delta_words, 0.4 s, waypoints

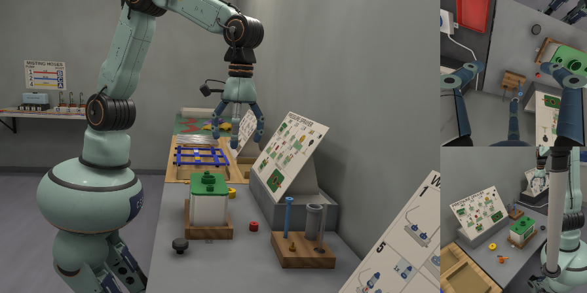R 48 164 820, -1 100 -1, 11 1 99, 105, tips 0 -64 147, 51 30 147, -51 30 147. Base. Camera 1278, 1 22 97, 100 -5 0

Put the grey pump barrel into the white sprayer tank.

R right 78 down 50 away 36 cw 4 close 30t500513500i484490500m516490500 B500500500
